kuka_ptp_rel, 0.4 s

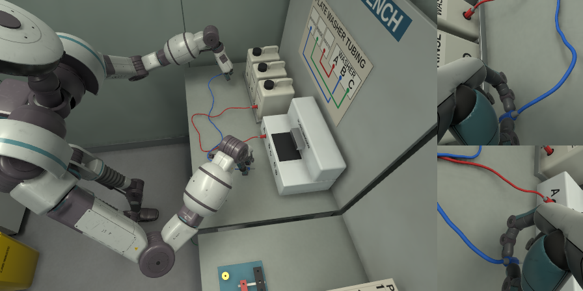R joints 62 22 -47 102 40 -84 -27, 710 1 904, 26 -30 -92, 31 93 -22, 0, tips 22 45 133, 39 69 135, 9 56 78. L joints 28 48 15 95 55 -85 -67, 622 645 907, 12 44 -89, -60 75 29, 0, tips 23 -44 132, 33 -71 135, 9 -56 78. Torso joints 502. Base. Camera 593 -540 1894, -1 56 -83, 100 1 -1

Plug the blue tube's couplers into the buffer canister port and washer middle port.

R: PTP_REL {A1 6.55, A2 -5.56, A3 -3.65, A4 -12.34, A5 9.56, A6 -0.32, A7 -17.50}
R: GRIP(0.3)
R: SET_thumb({thumb_x 2.0, thumb_y 0.5, thumb_z -1.0})
R: SET_index({index_x -0.2, index_y -0.9, index_z -1.6})
L: PTP_REL {A1 10.01, A2 2.07, A3 -11.15, A4 -8.07, A5 4.12, A6 -4.49, A7 -16.97}
